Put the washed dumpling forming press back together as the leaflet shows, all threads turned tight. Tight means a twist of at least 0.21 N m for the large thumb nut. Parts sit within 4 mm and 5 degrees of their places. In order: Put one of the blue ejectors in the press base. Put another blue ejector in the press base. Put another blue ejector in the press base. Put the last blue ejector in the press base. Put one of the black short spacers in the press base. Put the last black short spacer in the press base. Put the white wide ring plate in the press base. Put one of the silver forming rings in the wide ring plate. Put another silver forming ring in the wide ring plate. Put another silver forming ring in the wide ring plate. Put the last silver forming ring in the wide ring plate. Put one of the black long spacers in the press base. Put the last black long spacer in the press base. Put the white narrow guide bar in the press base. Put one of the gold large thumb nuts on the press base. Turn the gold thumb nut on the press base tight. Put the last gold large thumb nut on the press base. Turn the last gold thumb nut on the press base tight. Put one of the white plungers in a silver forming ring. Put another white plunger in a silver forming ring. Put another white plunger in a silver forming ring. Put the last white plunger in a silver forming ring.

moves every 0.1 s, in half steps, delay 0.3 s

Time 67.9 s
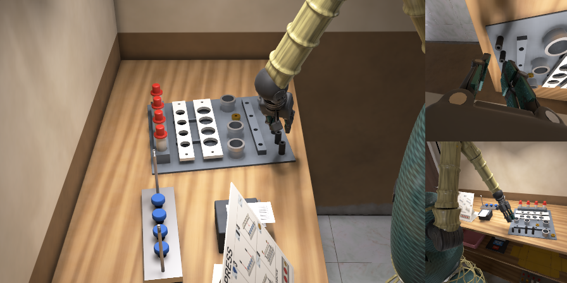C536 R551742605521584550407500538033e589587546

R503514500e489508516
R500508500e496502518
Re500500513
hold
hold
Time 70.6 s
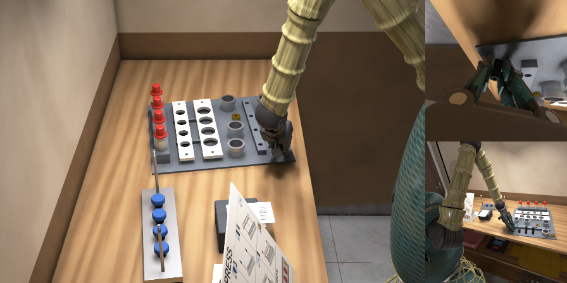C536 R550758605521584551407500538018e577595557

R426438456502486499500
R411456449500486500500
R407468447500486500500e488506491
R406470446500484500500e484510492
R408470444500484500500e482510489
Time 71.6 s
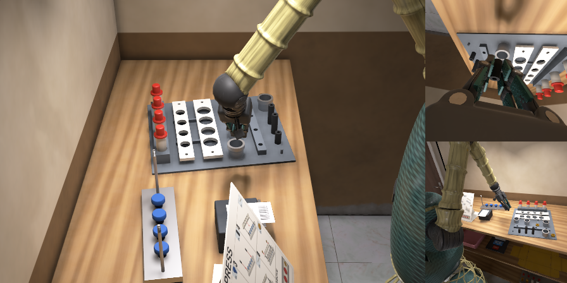C536 R510727582509583555401500516018e584590555

R409470446500484500500e469522486
R408470444500484503500e468524484
R409470446500484503500e468526484
R411470445500484500500e464530482
R412472446500484500500e463532488
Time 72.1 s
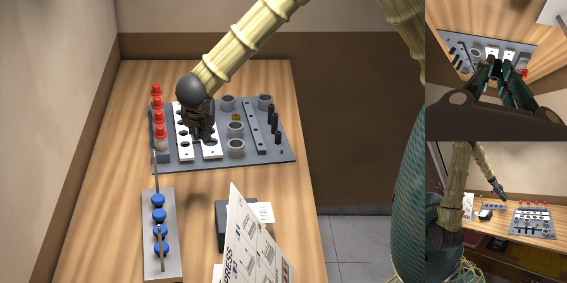C536 R485719567501584555400500502018e576596551

R425488454501486502500e458536511
R442504466500490503500e462536519
R467516483500494503500e476526508
R488518491e487514500
R499514498
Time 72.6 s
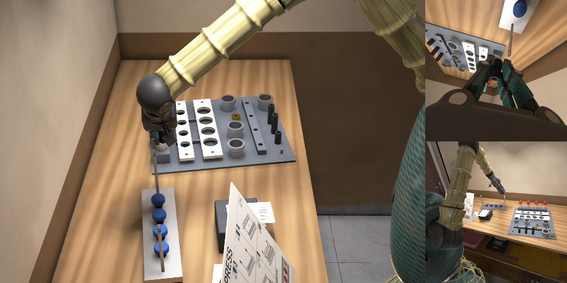C536 R464713555495583555400501490018e566605551

R501508502
hold
R500500500
hold
hold
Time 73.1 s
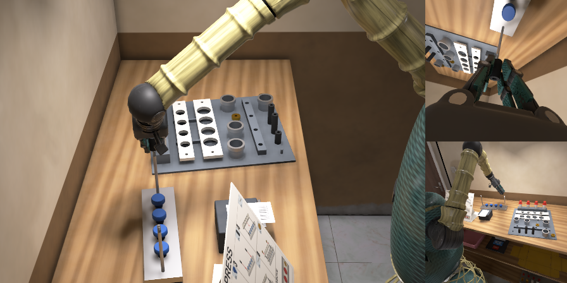C536 R461717553493583555401500488018e564608551

R499502516
R496504528
R498508524
R500512513
R501516504502500499500
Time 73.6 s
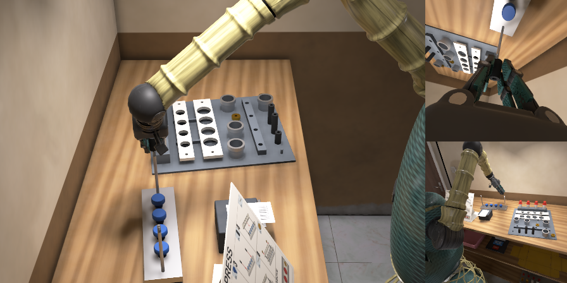C536 R461717556493583555401500488018e563608553

R500516500
R500516500
R500514500
R500514500
hold
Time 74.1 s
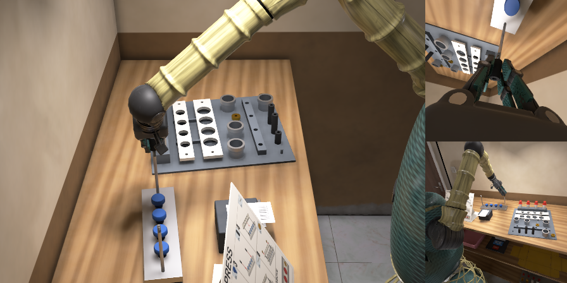C536 R461721558494583555401500488018e562609553

hold
hold
R500506500
R500514500e493506508
R500518500e492508506
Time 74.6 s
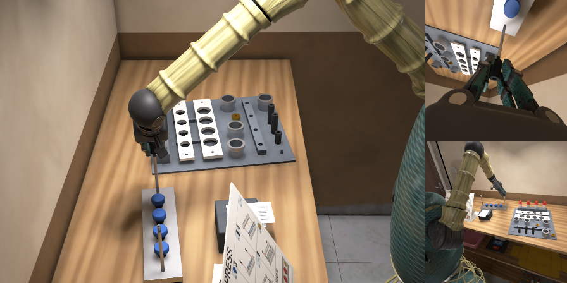C536 R461723558494583555401500488018e561610552

R500516503
R500516500
R500516500
hold
R498518501
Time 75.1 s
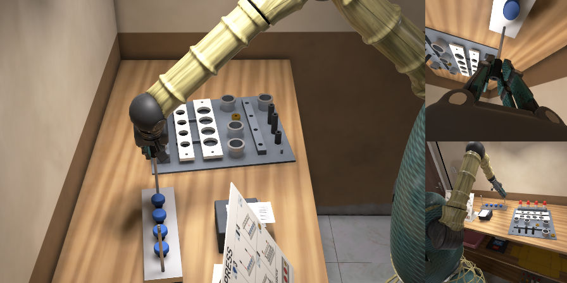C536 R461726558494583555401500488018e560611553

hold
hold
R500510497
R500504497
R500504503
R499502508
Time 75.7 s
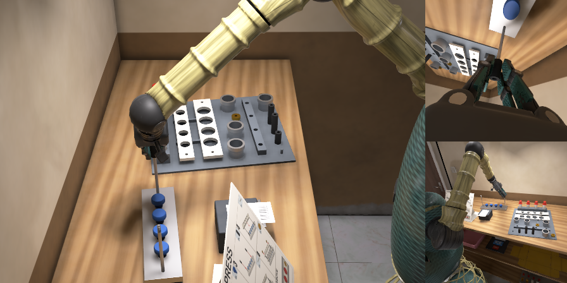C536 R461726558494583556401500488018e560611552

R496502505
R493504500
R500502500
R506504501
R504510502
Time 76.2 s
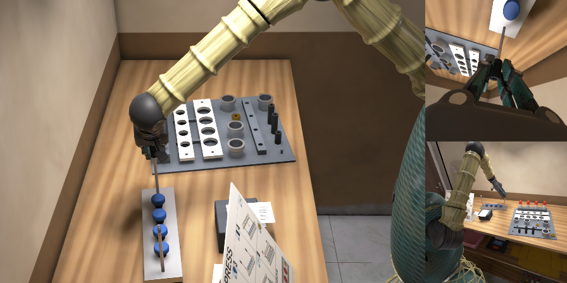C536 R461726558494583555401501489018e560611552

R500516500
R498518501
hold
hold
R502510499e498504511
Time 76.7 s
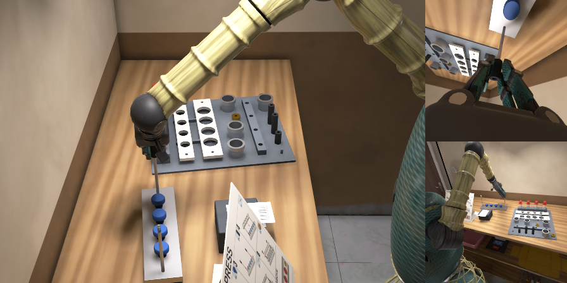C536 R461726558493583556401500488018e560611551

R503504498e501500512
R498504501e499502508
R492504506
R493500500
R495498496
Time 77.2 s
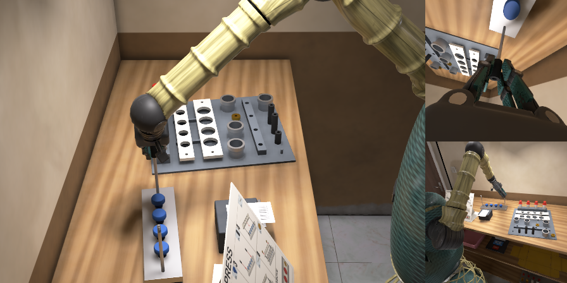C536 R461726558493583555401500488018e560611553

R500498500
R505500506
R502506506
R498510501
R497510500
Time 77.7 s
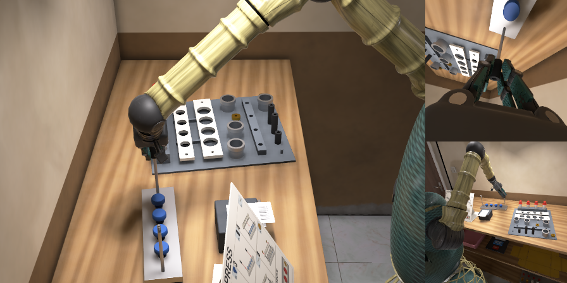C536 R461726558494583555401501488018e560611553

hold
hold
hold
R500526503
R500552503e480524503
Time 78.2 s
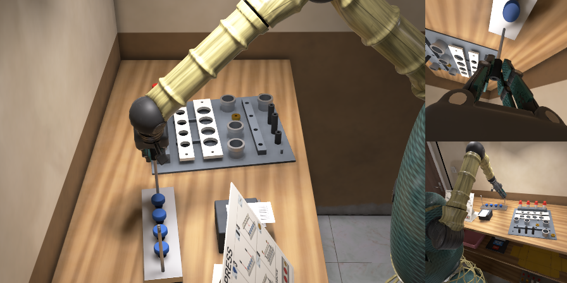C536 R461728558494583555401500488018e559612552

R498570501e469538526
R500574503e467542530
R500578503e468542511
R500576500e471540502
R500568500e474540512
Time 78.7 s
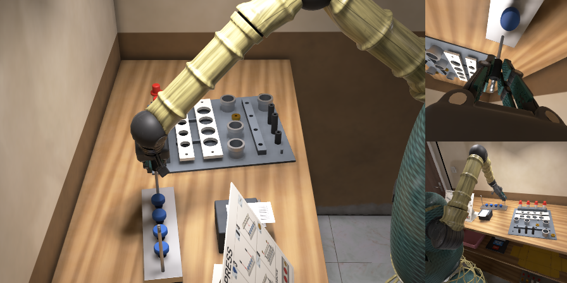C536 R461741558494583555401500488018e554619556

R500556500e476538528
R501536502e484526522
R500522500
R500510500
hold
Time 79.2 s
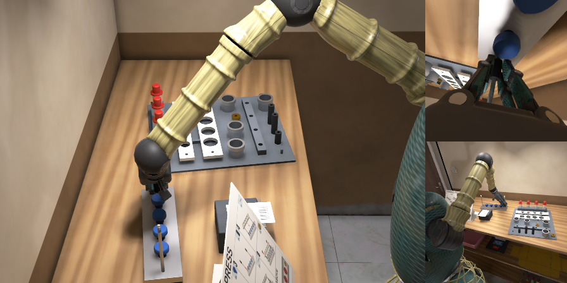C536 R461758558494583555401500488018e547629560

hold
R500504500500500500510
R500504500500500500509
hold
hold
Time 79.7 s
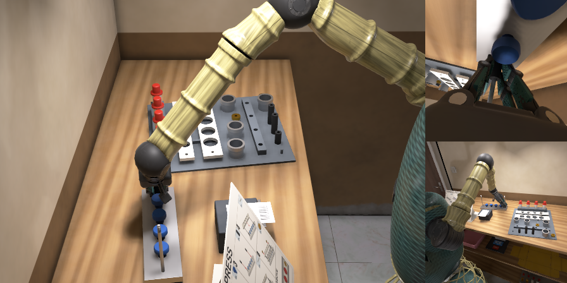C536 R461759558494583555401500489027e546630559

R500488500
R500462500
R500430500e526462511
R502404499e535452516
R500394500e540448513
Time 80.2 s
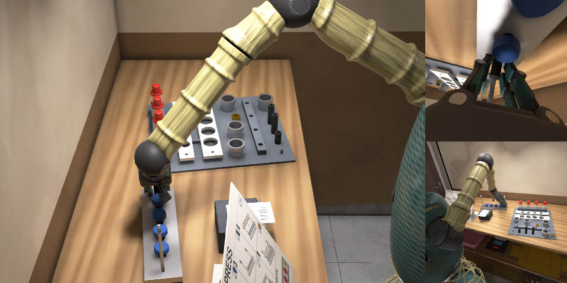C536 R461753558494583555401500488027e548628559

R498394501e540450510
R505394504e542448513
R516398511e548448517
R537420525500498500507e554446525
R562458546500494500500e562444539
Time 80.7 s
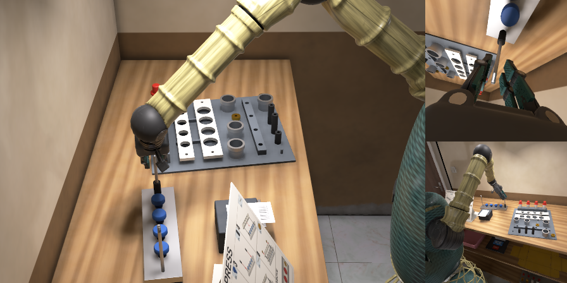C536 R461727558493583555401500488027e558614563

R581492557500492497500e559450545
R587512562500492497500e558458547
R586520560500492500500e557464545
R585522559500494500500e554468542
R586520558499494498500e553470540
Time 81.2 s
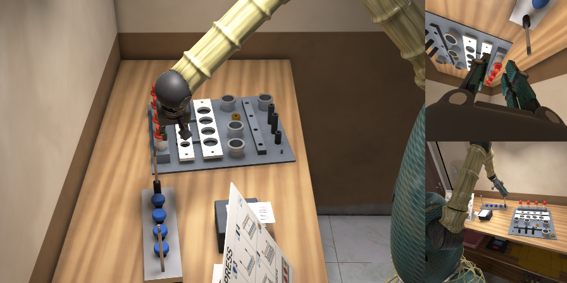C536 R478718570491583554402500482034e574600573

R586522560499494498500e554472542
R586522560500492500500e553476540
R586520560502492499500e555478539
R587520559502494499500e553480537
R586520558500494500500e553482537
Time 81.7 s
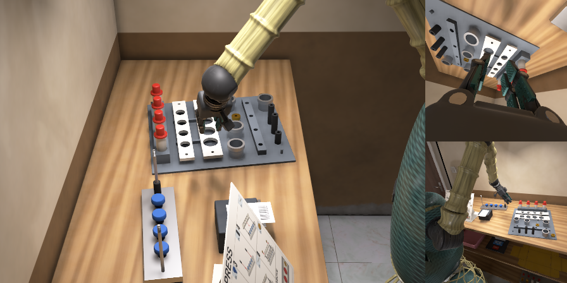C536 R502724586486584553403499475034e590592584

R586522558499494498500e555484536
R586522560499492498500e555488536
R586520560502492499500e555490539
R585520559502494499500e554492542
R583526557500494500500e551498541
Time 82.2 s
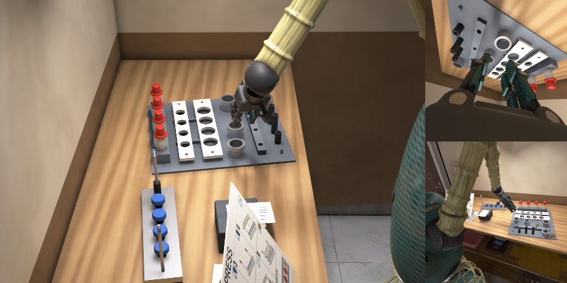C536 R528731604482584552406500467034e605587595

R581534554500492500500e545504546
R564542542e519514546
R538552527
R516550511500500497500
R503534500
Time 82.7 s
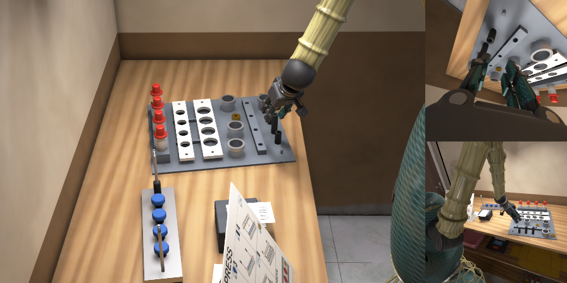C536 R549741618478584550408499462034e617588607

R502518499
R500508500
R500506500
hold
hold
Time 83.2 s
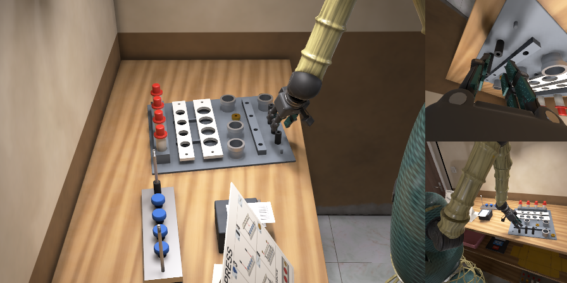C536 R550748619479584551408500461034e611592612

hold
R502518499501500502497
R503538500
R501552502
R500552500
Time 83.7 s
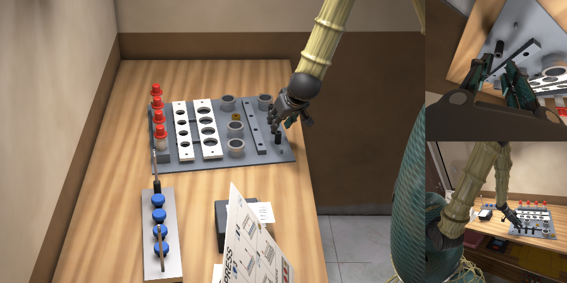C536 R550751618479583551408500462031e609594613

R502540499
R502526499
R500514497
R499506498
hold
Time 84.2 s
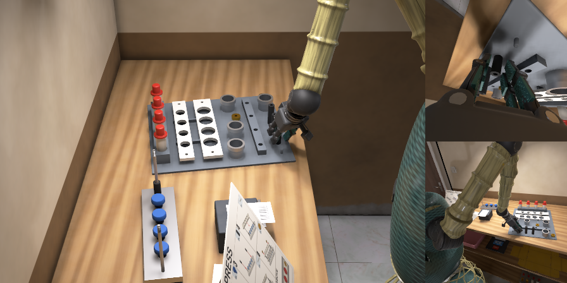C536 R550762619479583551408500462031e600603619

R500500500
R500500500500500500469
hold
hold
hold
hold
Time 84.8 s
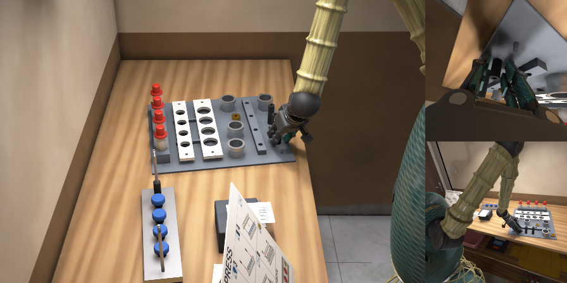C536 R550762619479583551408500462018e599604620

hold
Re509506516
Re521518542
Re529528558
Re530532563
Re530534560
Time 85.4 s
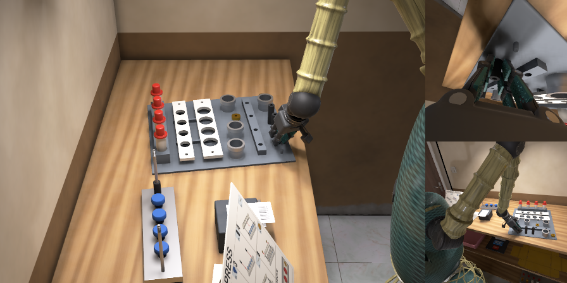C536 R550762619479583551408500462018e601606623

Re529536558
Re529538555
R499500498e529540555
Re529544555
Re527544552
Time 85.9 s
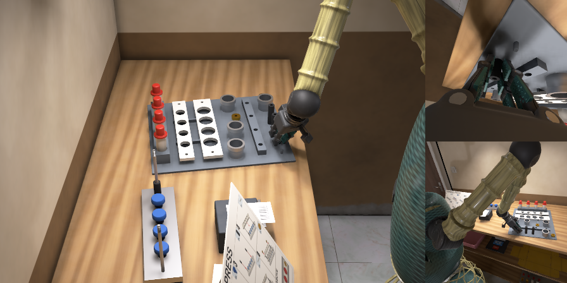C536 R550762619479583551408500462018e609615639

Re527544549
Re529546548
R499500498498498501500e529548545
Re532556549
R499482498e534532532
